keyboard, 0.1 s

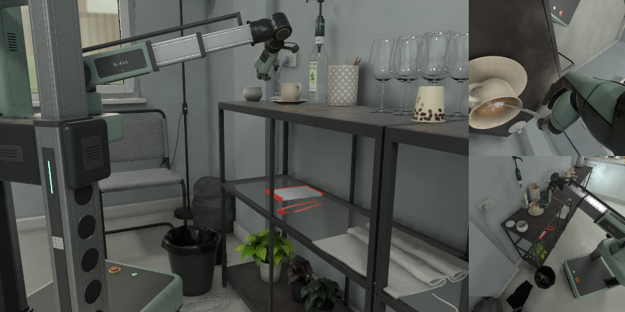R 146 -22 1514, 32 32 89, -74 67 2, 27, tips 15 26 124, 23 67 125, 6 68 125, -10 40 66. Camera 1022, 0 20 98, 100 1 0

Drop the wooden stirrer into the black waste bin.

> a2 r2 s1
